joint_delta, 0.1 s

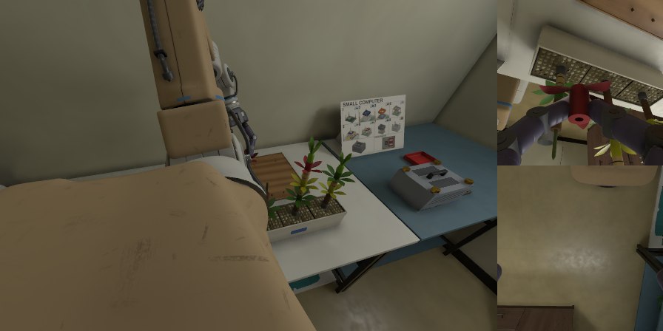R joints 126 22 -103 103 -83 32 80, 366 -182 307, 0 0 -100, 0 100 0, 126, tips 0 -74 146, 0 74 147. L joints 6 144 -82 111 14 57 -42, 138 539 266, 24 -43 -87, 87 49 0, 11, tips 0 13 145, 0 -14 146. Torso joints 517. Base. Head 77 40. Camera 37 85 616, 17 74 -65, 97 -23 0

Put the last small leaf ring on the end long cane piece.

R500500500500500501500500t500500500i500500500 L449527578507488545420489t500487494i500521491 B500500500 E500500
